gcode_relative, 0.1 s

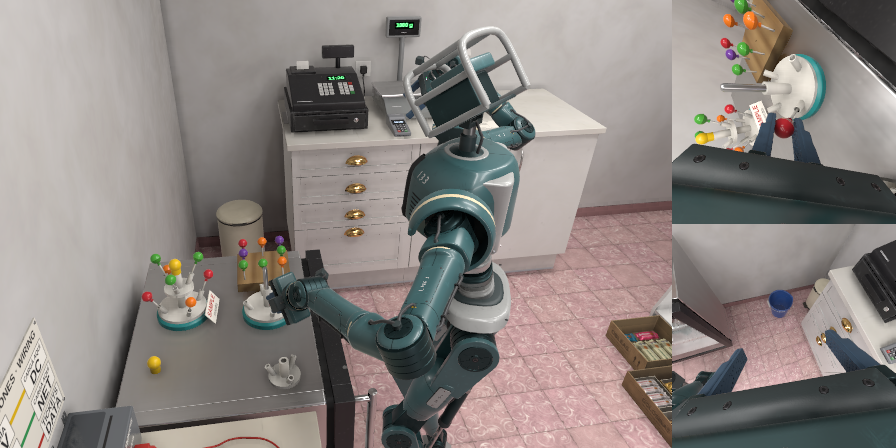R 202 -577 348, 66 -9 -75, 18 -94 27, 110. L 447 229 97, 57 -49 -65, -49 43 -76, 24. Base. Camera 111 1180 943, 16 -84 -53, -98 -20 1

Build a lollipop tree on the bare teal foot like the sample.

T2 G91 G1 X0.0 Y-0.6 Z-1.0 A0.0 B0.0 C0.0 S17.2
